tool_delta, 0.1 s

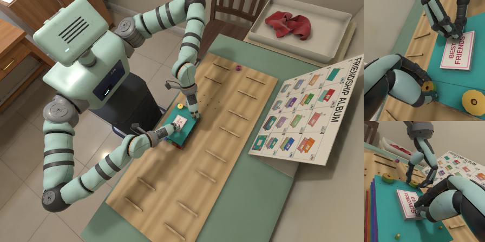R -119 685 239, 26 88 41, 89 -38 25, 0, tips 12 36 103, 19 42 105, 3 41 105. L -37 691 306, 0 100 2, -33 -2 94, 18, tips 14 -24 104, 18 -54 105, 3 -55 105. Base. Camera 1551, -12 93 36, 99 13 0

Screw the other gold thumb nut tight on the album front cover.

R499499502500500500500t500502500i499497499m500499500 L499499501502500550485t500486496i499510496m501505498 B500500500
